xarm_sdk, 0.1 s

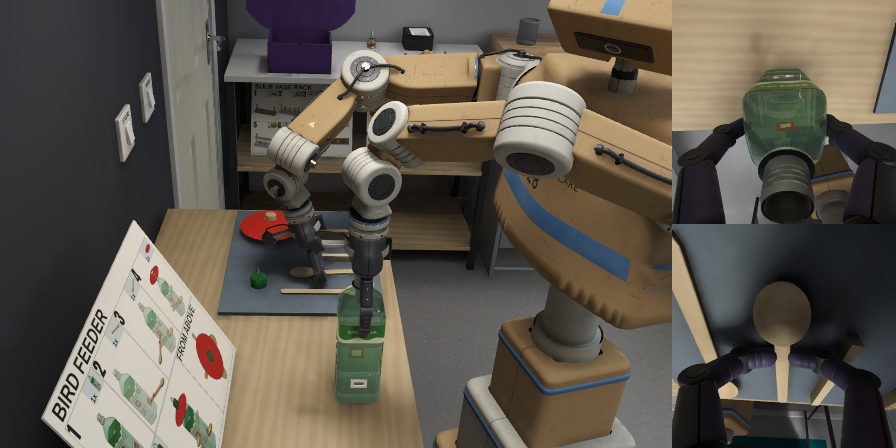R 400 -291 8, -32 6 -95, -18 -98 0, 9, tips 0 -15 129, 0 11 130. L 432 41 161, 0 -1 -100, -25 -97 1, 67, tips 0 43 146, 0 -40 147. Base. Camera 734 849 812, -26 -83 -50, -96 28 3
right.set_servo_cartesian([399.6, -291.0, 7.9, -179.7, 18.9, -10.2])
right.set_gripper_position(63)
right.move_thumb(0.0, -14.7, 129.0)
right.move_index(0.0, 11.3, 129.7)
left.set_servo_cartesian([431.8, 41.2, 160.5, 179.6, 0.0, -14.7])
left.set_gripper_position(449)
left.move_thumb(0.0, 43.1, 145.8)
left.move_index(0.0, -40.1, 146.8)
base.move(0.0, 0.0, 0.0)

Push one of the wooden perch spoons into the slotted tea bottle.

right.set_servo_cartesian([399.9, -290.4, 10.2, -179.7, 18.9, -10.1])
right.set_gripper_position(0)
right.move_thumb(0.0, -12.7, 128.3)
right.move_index(0.0, 8.3, 128.6)
left.set_servo_cartesian([431.8, 41.1, 160.3, 179.6, 0.0, -14.7])
left.set_gripper_position(349)
left.move_thumb(0.0, 37.7, 145.3)
left.move_index(0.0, -31.3, 146.1)
base.move(-0.1, 0.0, 0.0)
